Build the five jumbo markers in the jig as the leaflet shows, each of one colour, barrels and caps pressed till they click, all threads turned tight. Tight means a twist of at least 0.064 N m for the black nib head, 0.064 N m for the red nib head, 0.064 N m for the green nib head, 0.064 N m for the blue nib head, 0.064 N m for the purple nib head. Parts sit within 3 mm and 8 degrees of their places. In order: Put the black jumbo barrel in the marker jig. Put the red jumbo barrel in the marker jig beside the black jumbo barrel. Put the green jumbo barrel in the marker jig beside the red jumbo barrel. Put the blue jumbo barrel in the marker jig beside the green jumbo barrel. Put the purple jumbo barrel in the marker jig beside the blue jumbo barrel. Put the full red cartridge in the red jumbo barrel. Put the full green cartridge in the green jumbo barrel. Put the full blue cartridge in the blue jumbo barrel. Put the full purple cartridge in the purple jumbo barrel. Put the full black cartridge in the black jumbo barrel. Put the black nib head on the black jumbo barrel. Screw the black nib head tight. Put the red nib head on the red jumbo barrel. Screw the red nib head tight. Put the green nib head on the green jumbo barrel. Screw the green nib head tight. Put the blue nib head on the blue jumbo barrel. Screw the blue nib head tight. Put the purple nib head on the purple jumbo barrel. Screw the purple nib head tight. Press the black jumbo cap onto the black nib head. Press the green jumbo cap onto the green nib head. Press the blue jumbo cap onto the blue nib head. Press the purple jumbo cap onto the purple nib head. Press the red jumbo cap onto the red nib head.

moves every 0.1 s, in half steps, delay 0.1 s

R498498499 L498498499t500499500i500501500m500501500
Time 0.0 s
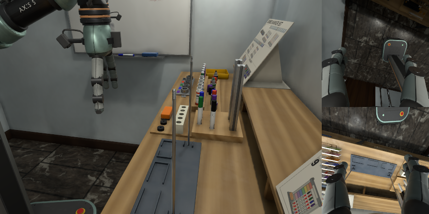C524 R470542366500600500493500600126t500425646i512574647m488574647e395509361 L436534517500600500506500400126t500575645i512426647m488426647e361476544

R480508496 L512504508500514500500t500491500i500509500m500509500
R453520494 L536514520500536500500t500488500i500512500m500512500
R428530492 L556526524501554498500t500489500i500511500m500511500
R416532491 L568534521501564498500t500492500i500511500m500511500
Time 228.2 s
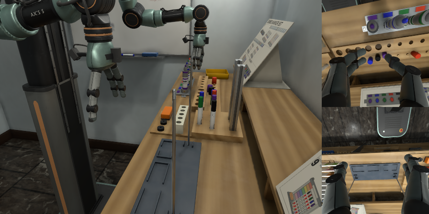C524 R468551374500600500522500598126t500425646i512574647m488574647e391503390 L549562512500600500533500594042t500530645i512471646m488471646e470503530

L543546486501384498500
L540550490501384498500
L537552490501382498500
L535552490501382498500
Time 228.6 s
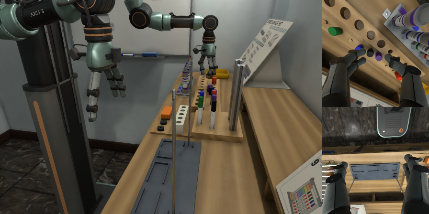C524 R468551374500600500522500598126t500425646i512574647m488574647e391502390 L559572510500600500450500586042t500530645i512471646m488471646e479504520

L531544492501386498500
L524534494500398500500
L511518496500438500500
L501504498501478498500
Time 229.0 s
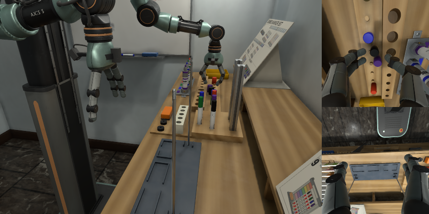C524 R468551374500600500522500598126t500425646i512574647m488574647e391502390 L565582508499600500404499526042t500530645i512471646m488471646e488501514

L497498500
hold
L497498500498500499500
Lt500499500i500501500
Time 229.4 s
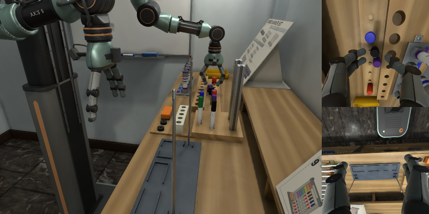C524 R468551374500600500522500598126t500425646i512574647m488574647e391502390 L565582508500600500403500523042t500530645i512471646m488471646e489501513

L499510502500500500500t500495500i500505500m500504500
L497528503
L496534502t500495500i500505500
L497526500t500495500i500505500m500504500
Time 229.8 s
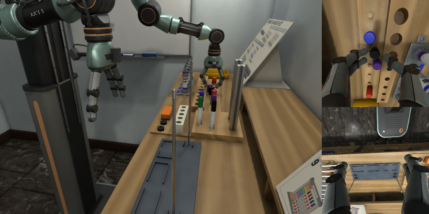C524 R468551374500600500522500598126t500425646i512574647m488574647e391502390 L565586509500600500403500523035t500526645i512475646m488474646e489501513

L498514499t500495500i500505500m500504500
L498504499t500495500i500505500
Lt500495500i500505500m500504500
Lt500495500i500505500m500504500
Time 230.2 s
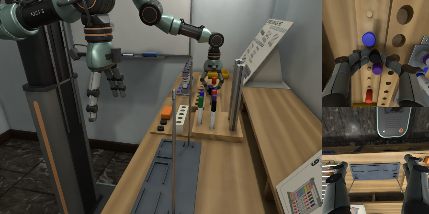C524 R468551374500600500522500598126t500425646i512574647m488574647e391502390 L565589509500600500403500523024t500520645i512480646m488478646e491500511

Lt500495500i500505500
Lt500501500i500500499m500504501
Lt500501500i500499500m500504501
Lm500504500
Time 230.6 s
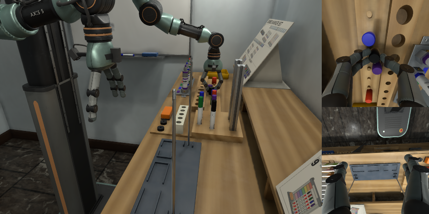C524 R468551374500600500522500598126t500425646i512574647m488574647e391502390 L565589509500600500403500523020t500519646i512482647m488481647e491500511

Lt500497499i500501500m500501500
Lt500491497i500506498m500504498
Lt500490497i500507498m500505498
L497480500t500493498i500505499
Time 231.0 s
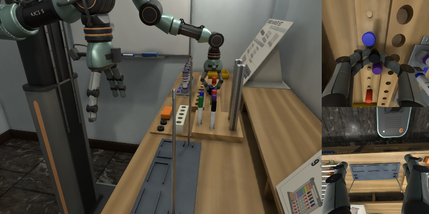C524 R468551374500600500522500598126t500425646i512574647m488574647e391502390 L565589509500600500403500523018t500517645i512482646m488483647e491500511

L497452500t500492497i500506498m500506497
L499426502t500491496i500508497m500508497
L496406505t500489496i500509497m500509497
L491406526t500488495i500509497m500510497
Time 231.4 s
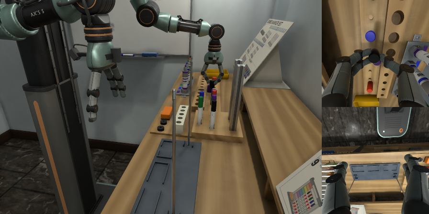C524 R468551374500600500522500598126t500425646i512574647m488574647e391502390 L565578509500600500403500523017t500517645i512483646m488483646e487501514

L483414554t500487494i500510496m500511496
L477434577t500486494i500511496
L472452592
L469466602t500487495
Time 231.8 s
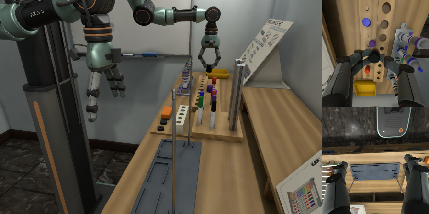C524 R468551374500600500522500598126t500425646i512574647m488574647e391502390 L561561521501600500403500523016t500516645i512483646m488483646e482500527

L469474602t500491497i500507498m500508498
L470476603
L469478602
L468478603m500508497
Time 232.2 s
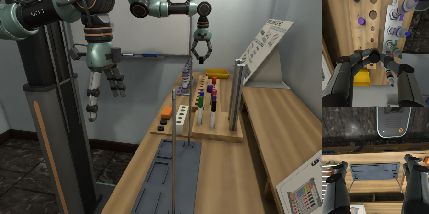C524 R468551374500600500522500598126t500425646i512574647m488574647e391502390 L555556544500600500403500523016t500516645i512483646m488483647e476491547

L469478602
L470478598
L472480589
L477486570
